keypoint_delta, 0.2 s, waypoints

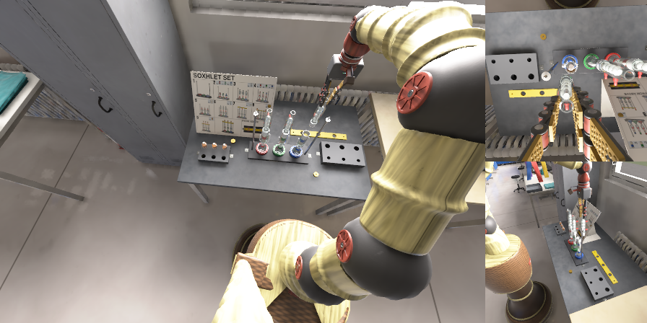R 334 576 534, 1 100 1, -99 1 10, 19. Base. Camera 1736, 0 91 41, 100 0 0

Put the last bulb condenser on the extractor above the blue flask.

R482508481493500498503500497 B500500500
